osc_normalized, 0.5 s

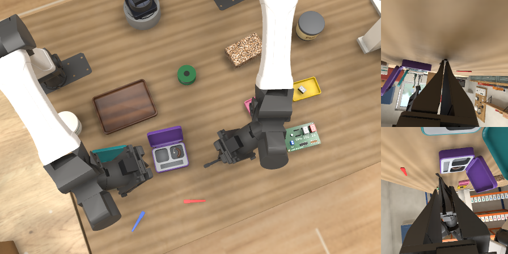R 422 -190 960, 8 75 -65, -100 10 -2, 22. L 469 -4 893, -2 -74 -67, 100 -3 0, 3. Camera 570 -152 1817, -22 12 -97, 47 88 0

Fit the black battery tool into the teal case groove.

[0.000, 0.000, 0.000, 0.000, 0.000, 0.000, 0.42, -0.002, 0.000, 0.002, 0.004, 0.003, -0.003, 0.94]
